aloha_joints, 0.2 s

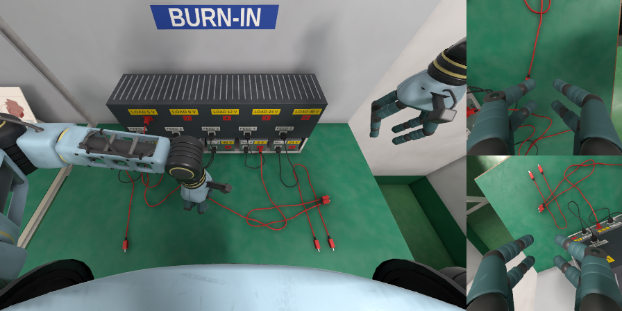R joints 103 80 -82 116 101 -107 -27, 390 -349 349, 0 0 -100, 42 91 0, 29, tips 19 -23 131, 19 22 131, -19 22 131, -19 -23 131. L joints 82 41 -102 132 74 -82 79, 307 93 139, 0 0 -100, -97 23 0, 23, tips 19 20 131, 19 -20 131, -19 -19 131, -19 19 131. Torso joints 764. Base. Head 0 57. Camera 123 -1 651, 55 0 -84, 0 -100 0
[1.425, 0.709, -1.778, 2.296, 1.286, -1.424, 1.387, 0.21, 0.019, 0.020, 0.131, 0.019, -0.020, 0.131, -0.019, -0.019, 0.131, -0.019, 0.019, 0.131, 1.803, 1.400, -1.436, 2.024, 1.767, -1.874, -0.479, 0.26, 0.019, -0.023, 0.131, 0.019, 0.022, 0.131, -0.019, 0.022, 0.131, -0.019, -0.023, 0.131, 0.764, 0.000, 0.000, 0.000, -0.001, 0.988]

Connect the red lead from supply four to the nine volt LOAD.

[1.338, 0.659, -1.915, 2.227, 1.116, -1.318, 1.286, 0.21, 0.019, 0.020, 0.131, 0.019, -0.020, 0.131, -0.019, -0.019, 0.131, -0.019, 0.020, 0.132, 1.804, 1.399, -1.435, 2.022, 1.767, -1.876, -0.479, 0.26, 0.019, -0.023, 0.131, 0.019, 0.022, 0.131, -0.019, 0.022, 0.131, -0.019, -0.023, 0.131, 0.763, 0.000, 0.000, 0.000, -0.001, 0.988]
